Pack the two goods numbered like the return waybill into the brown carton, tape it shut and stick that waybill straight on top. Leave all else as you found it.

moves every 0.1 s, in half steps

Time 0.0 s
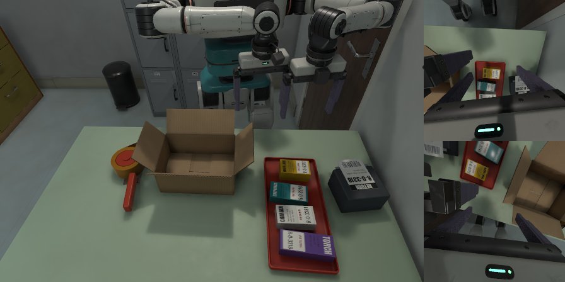C545 R530631418500600500401500490128e457567434 L563631406500600500599500510128e619577455

hold
B499500498
B498500491
B496500482
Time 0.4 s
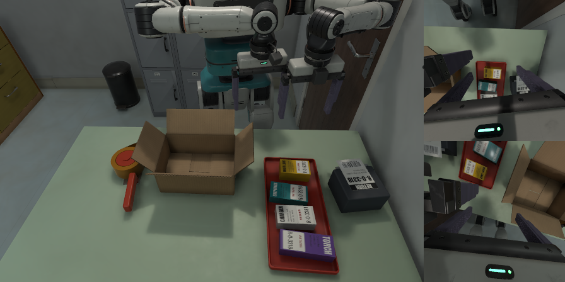C545 R528631418500600500400500492128e456567435 L561631406500600500600500509128e618577454

B494500472
R497500501 L497500501 B491500464
B489501456
B487501449
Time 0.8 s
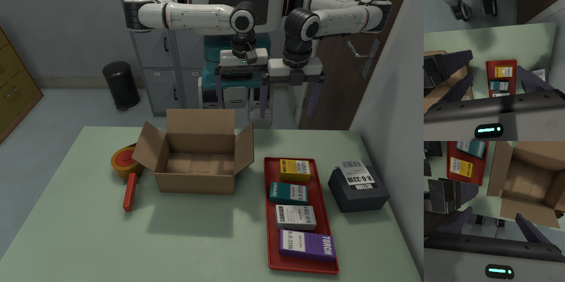C545 R515631422500600500400500504128e446567446 L546631406500600500600500497128e609577448

B486501442
L498500499 B485501435
B484501430
R497500501 B483501426
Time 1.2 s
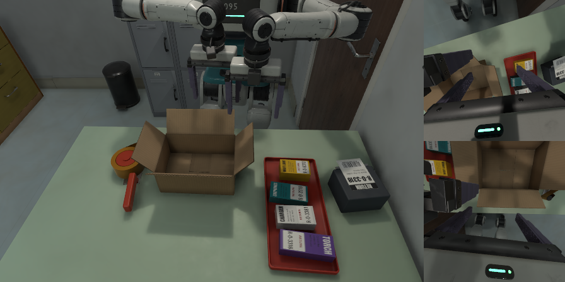C545 R494631432500600500403500524128e432567468 L521631410500600500597500477128e592577438

B482501423
B481501421
B480501420
B480502420
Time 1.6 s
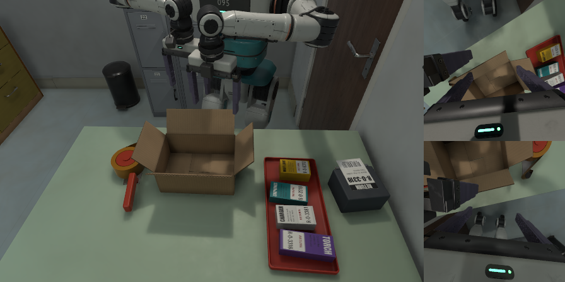C545 R471631450500600500411500546128e420567500 L492631421500600500589500454128e568577432

B481502420
L500500500 B482501422
B483501425
B483501429
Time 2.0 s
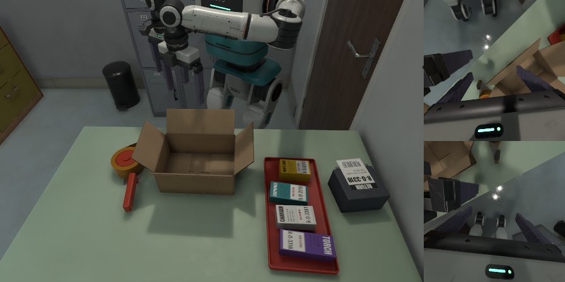C545 R454631471500600500425500566128e416567532 L468631439500600500575500434128e544577431

B484501434
B485501440
R501500498 B487501446
L501500498 B489501453
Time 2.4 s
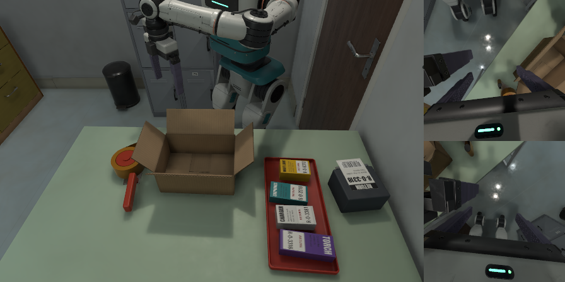C545 R446631490500600500438500578128e419567558 L453631456500600500562500422128e526577434

B491500461
L501500498 B493500469
B495500478
R501500498 L501500498 B497500488
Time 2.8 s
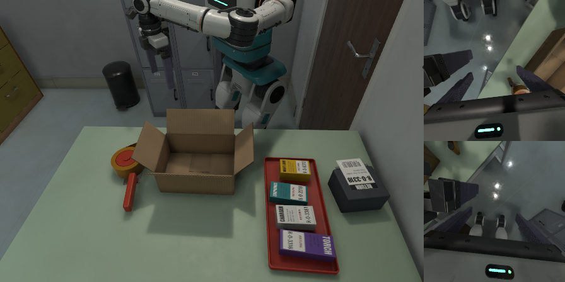C545 R442631499500600500445500583128e422567571 L447631464500600500555500417128e516577437

R502500497 L502500497 B500500497
B508500507
B520500518
B532501529
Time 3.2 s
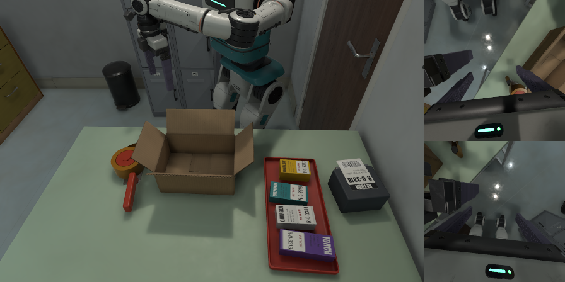C545 R440631493500600499442500581128e419567567 L446631458500600500558500419128e516577435

L498504496 B543502539
B552502547
R499500497 B558502553
R499502497 B562503556
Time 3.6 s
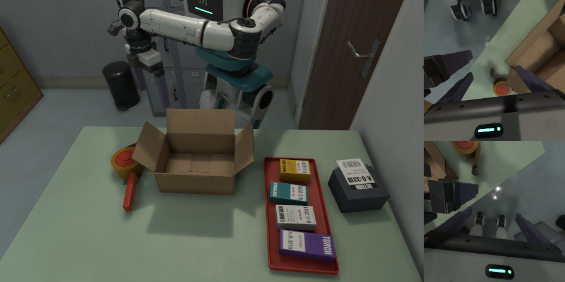C545 R432631465500600500431500572128e402567537 L444631432500600500570500428128e516577420

L501500498 B563504558
R501500498 B562504557
B559503554
B553502549
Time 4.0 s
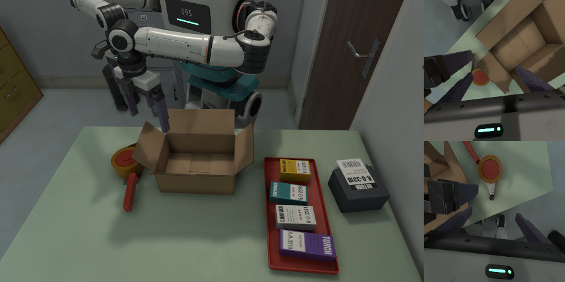C545 R429631432500600500419500559128e387567498 L446631401500600500581500441128e519577402

B545502542
B536501533
L501498503 B524501522
B512500511
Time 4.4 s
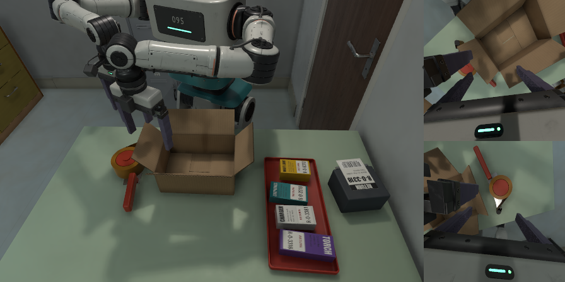C545 R430631414500600500414500552128e381567473 L449631385500600501586500449128e523577392

R499498504 L499498504
hold
hold
hold
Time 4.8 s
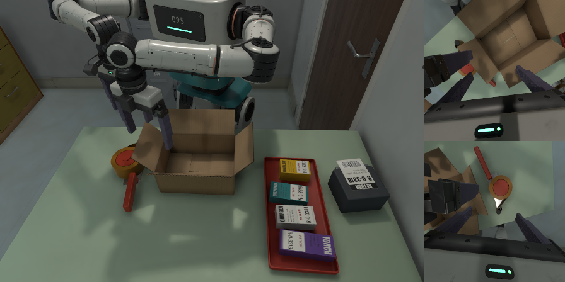C545 R430631415500600500414500552128e381567472 L449631386500600500586500449128e523577391

hold
hold
R498500499500498500470 L508502498500496500460
R487498486499490494500 L548512490500474500460
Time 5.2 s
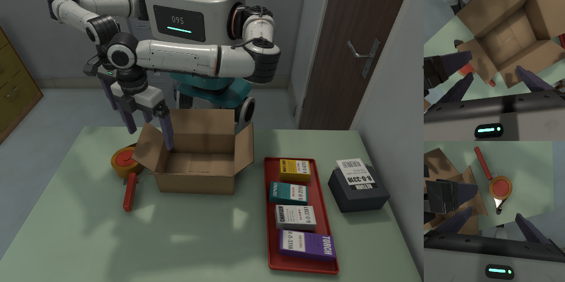C545 R429631415501600500413501550128e381567472 L451631386500600500588500452128e523577391

R475496476497480491500 L593522482500450500460
R472494471496476488500 L612526478500440500460
R472494471496476488500 L615526478500438500471
R470496469496478488500 L614528479501438498500
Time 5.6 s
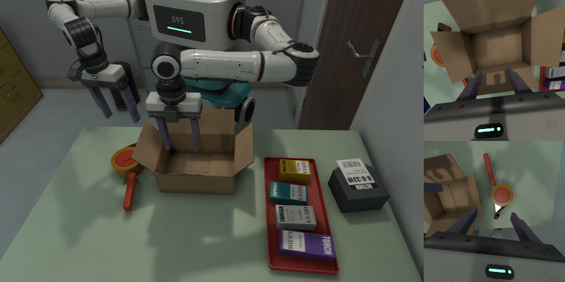C545 R423629408510599498407510534098e377570473 L475637380500600499600500495069e546581392

R472500471495478489500 L614528479503438499500
R475506473495478489500 L615526478500438500500
R477508477495480489500 L615526478500438500500
R476512478497482491500 L614528479501438498500
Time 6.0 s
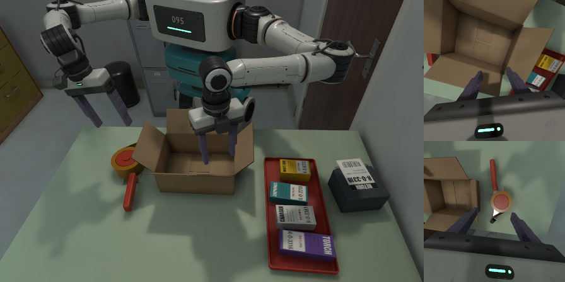C545 R417631403519598497404519518098e376574473 L500643376499600500591501542069e568585400

R477514477497482491500 L614526479501438498500
R484522481497486493500 L612526478501438498500
R488530489498492496500 L612526478501438498500
R493540495498496499500 L615528478501440498500
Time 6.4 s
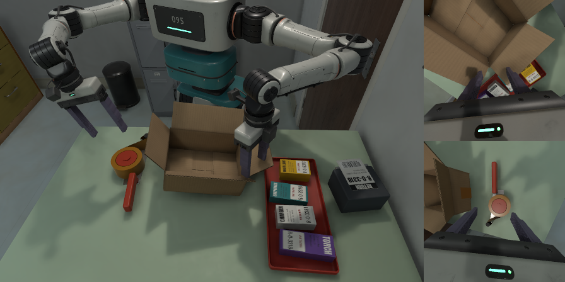C545 R413636399524597498403524509098e376579472 L525649371500600500561500579069e585587412

R498544496 L615530478500440500500
R501546498 L615528478498438499500
R500542500 L607524479499442497500
R497526501500498500500 L564514488501464498500
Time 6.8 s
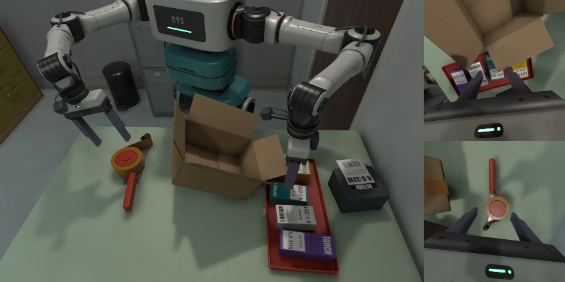C545 R414646399524597498403524509098e376584472 L549655366500600500522500598069e595587424

R498508499 L521506498
R500502500500500500500 L501500498498500499500
hold
R500500500
L499500502
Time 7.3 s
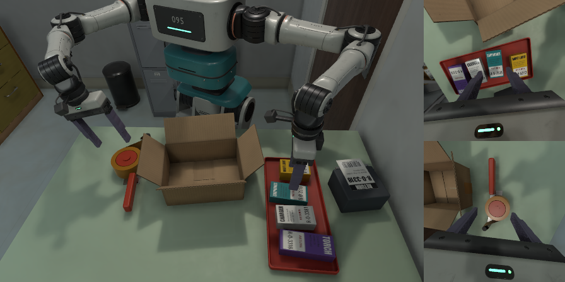C545 R413646399524597498403524508098e376584472 L549655366500600500521500598069e596587425

L499522502
L501554503
L501572503
L500572500
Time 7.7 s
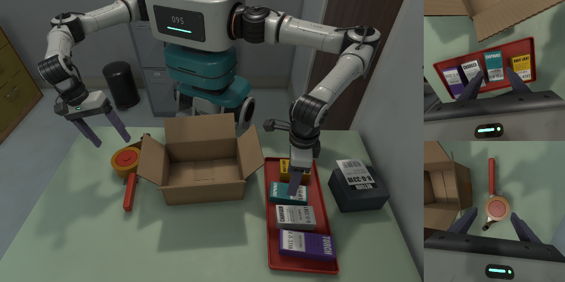C545 R413646399524597498403524508098e376584472 L549664366500600500521500598069e596588425

L500564500
L500554500500500500497
L499544502500500500496
L500536500
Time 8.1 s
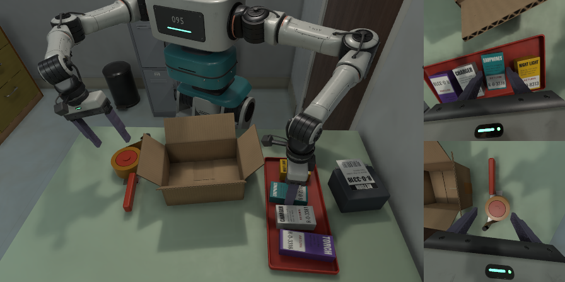C545 R413646399524597498403524508098e376584472 L549677366500600500521500598069e595589423

L500524500
L500510500499500502497
hold
L500498500500500500497
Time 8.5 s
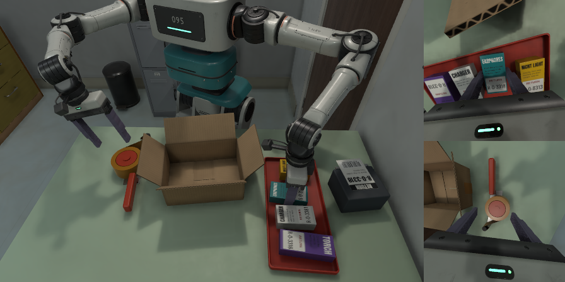C545 R413646399524597498403524508098e376584472 L550680366500600500521500598062e594590422

hold
L500500500500500500497
hold
hold
